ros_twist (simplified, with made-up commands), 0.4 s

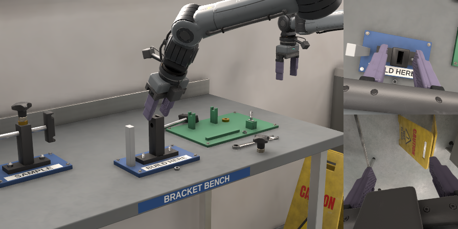R 553 -335 58, 0 0 -100, 0 -100 0, 94. L 375 598 141, 50 -8 -86, -16 -99 0, 44. Base. Camera -631 1628 557, 65 -70 -28, -74 -68 -1

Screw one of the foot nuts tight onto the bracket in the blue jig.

right_twist: {linear: {x: 0.000, y: 0.000, z: 0.000}, angular: {x: 0.00, y: 0.00, z: 0.00}}
right_gripper: {position: 0.094}
left_twist: {linear: {x: -0.152, y: 0.023, z: -0.054}, angular: {x: -0.08, y: -0.39, z: -0.35}}
left_gripper: {position: 0.033}
cmd_vel: {linear: {x: 0.000, y: 0.000}, angular: {z: 0.000}}
